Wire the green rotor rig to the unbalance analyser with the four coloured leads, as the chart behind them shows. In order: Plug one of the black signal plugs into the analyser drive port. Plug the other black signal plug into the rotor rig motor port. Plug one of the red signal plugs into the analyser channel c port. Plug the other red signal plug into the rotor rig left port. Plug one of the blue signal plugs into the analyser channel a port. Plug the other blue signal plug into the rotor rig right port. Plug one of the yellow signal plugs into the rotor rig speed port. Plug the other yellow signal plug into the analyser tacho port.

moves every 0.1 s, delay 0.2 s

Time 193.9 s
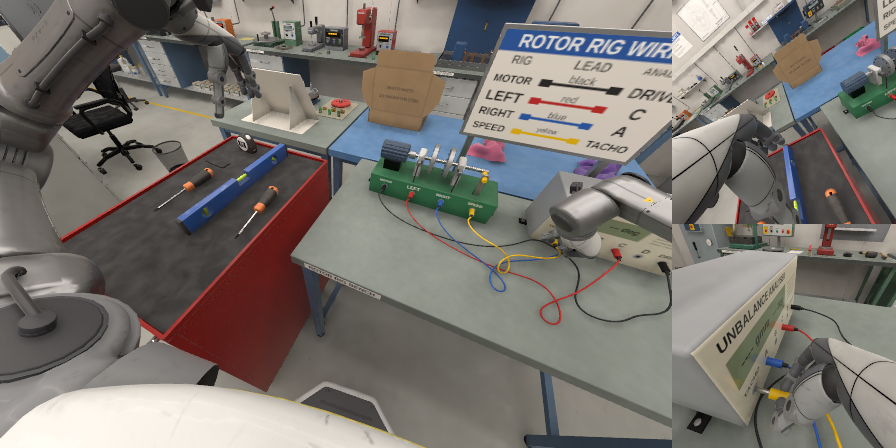C547 R660632350509586550587517454001t518538622i520562624m507549567r489546560e649562256 L450545379500600500473500404104t509510633i525388635m506387635r489387631e376544320

R502499504t502518493i504482490
R502499503t502521491i504480488
R501499502t503524489i505478486
R501499502t503526488i506476484
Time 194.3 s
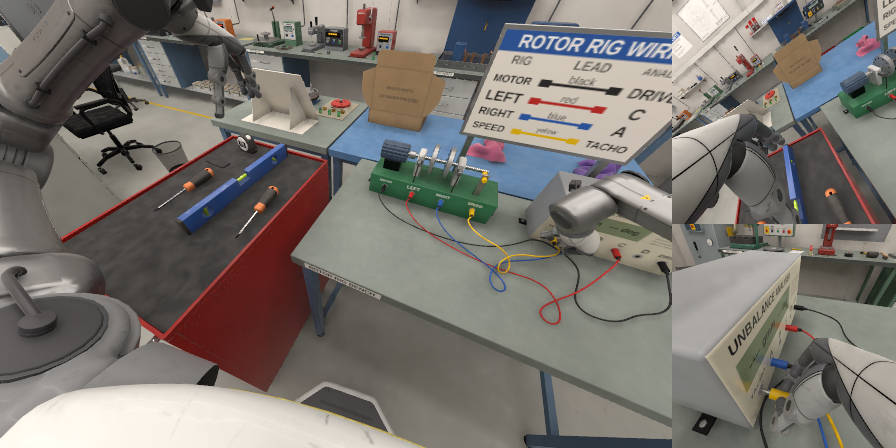C547 R661632353509586550587517454000t518539622i519561624m507548568r489546560e649563258 L450545379500600500473500404104t509510633i525388635m506387635r489387631e377544320

R501499503t503529486i506473482
R502499503t503529486i506474482
R503499505t503529486
R503499507t503529486
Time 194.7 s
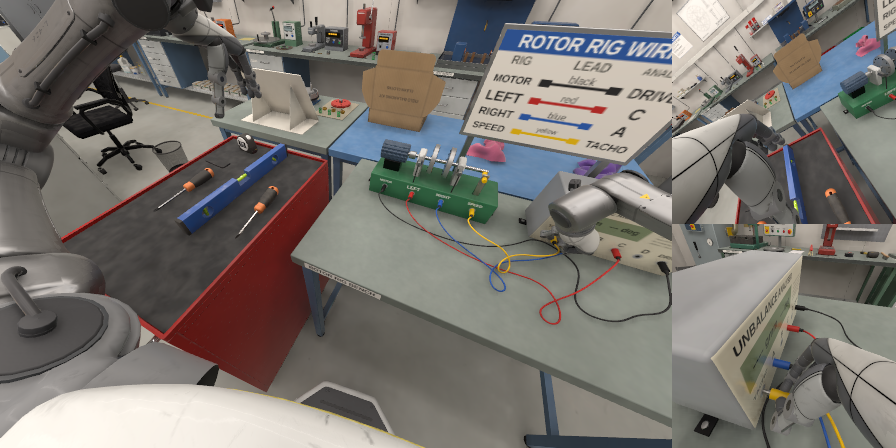C547 R662632354509586550587517454000t518539622i519561623m507548568r489546560e649563258 L450545379500600500473500404104t509510633i525388635m506387635r489387631e377544320

R504499508t503529486
R505499509t503529486
R504499508t503529486
R503499507t503529486
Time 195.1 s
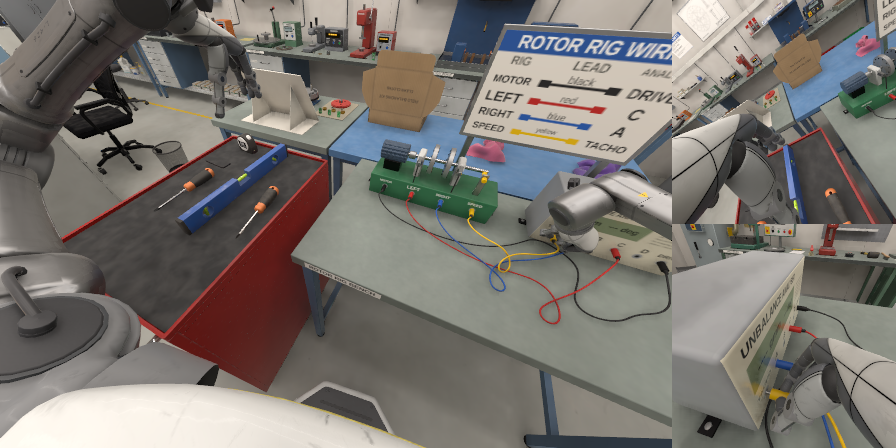C547 R662632355509586550587517454000t518539622i519561623m507548568r489546560e648563260 L450545379500600500473500404104t509510633i525388635m506387635r489387631e377544321

Rt503529486
Rt503528486
Rt503529486
Rt503529486
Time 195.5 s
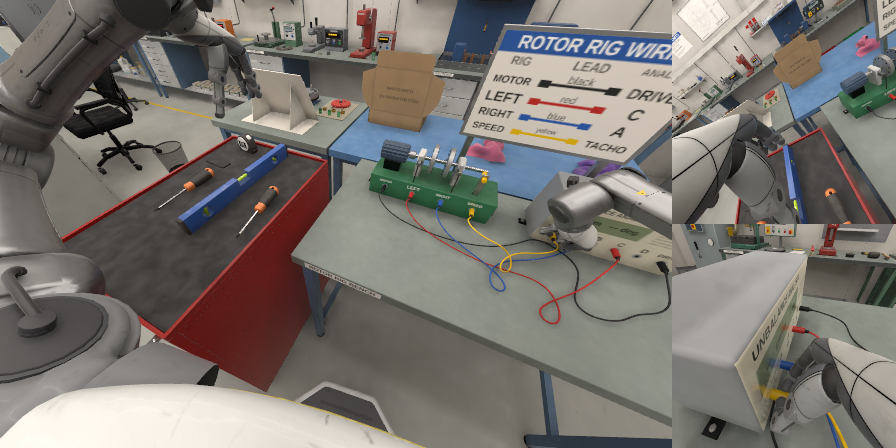C547 R663632357509586550587517454000t518539622i519561623m507548568r489546560e648564262 L450545379500600500473500404104t509510633i525388635m506387635r489387631e377544321

Rt503528486
R501499502t503528486
R500499500t503528486
R499499498t503529486
R498499497t503528486
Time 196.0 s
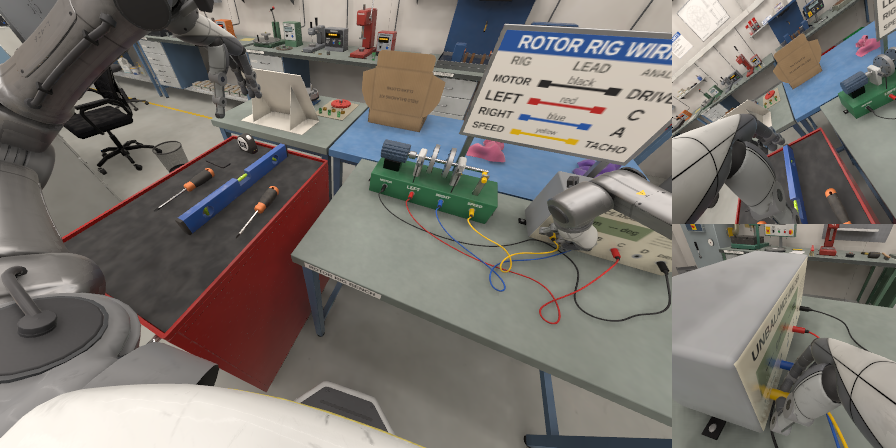C547 R663632357509586550587517454000t518539622i519561623m507548568r489546560e648563261 L450545379500600500473500404104t509510633i525388635m506387635r489387631e377544321

Rt503528486
Rt503528486
Rt503528486
Rt503528486
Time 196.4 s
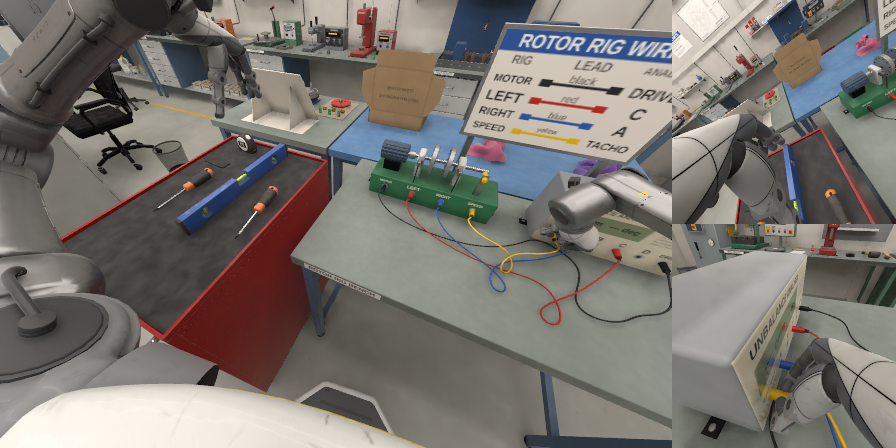C547 R662632355509586550587517454000t518539622i519561623m507548568r489546560e648563259 L450545379500600500473500404104t509510633i525388635m506387635r489387631e376544320

R499499498t502522491i504479488
Rt500508498i501492497
R499499499t500499500i499500500
R500499500i500500499
Rt500499499i500500499
Ri500500499
R499499498t500498500i500502500
R498499497t499493500i499508500m500499504r500499503
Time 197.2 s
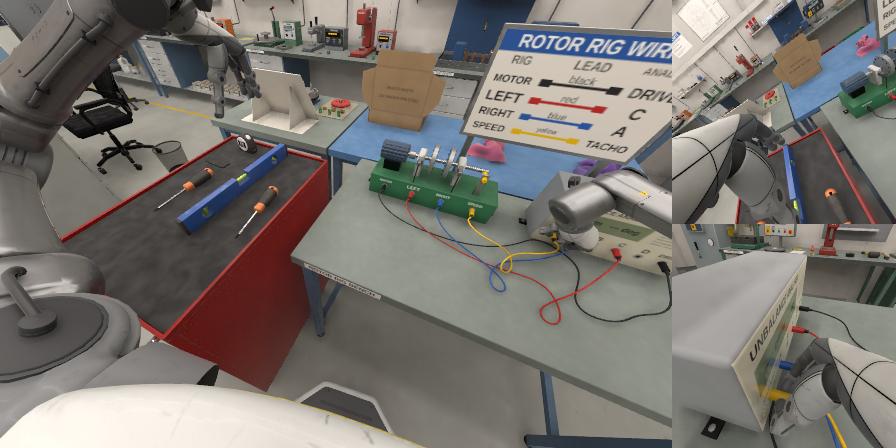C547 R663632356509586550587517454003t517536622i519563624m507548568r489546560e648563260 L450545379500600500473500404104t509510633i525388635m506387635r489387631e376544320

R498498495t498490500i498512499m500498507r500499505
R498488491t498489500i498513500m500498508r500499507
R497478487500499500500t499492500i499511500m500500507r500499506
R493473481500495499500m500501505r500499505
